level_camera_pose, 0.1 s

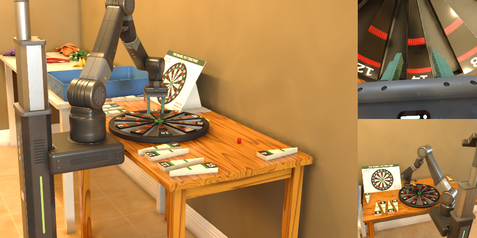R -100 652 2410, 0 100 -1, -99 0 -17, 54. Base. Camera 700, 1 28 96, 100 -2 0
R475663853500600499401500483054 B500500500

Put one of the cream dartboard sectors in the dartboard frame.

R476658848500600500402500479054
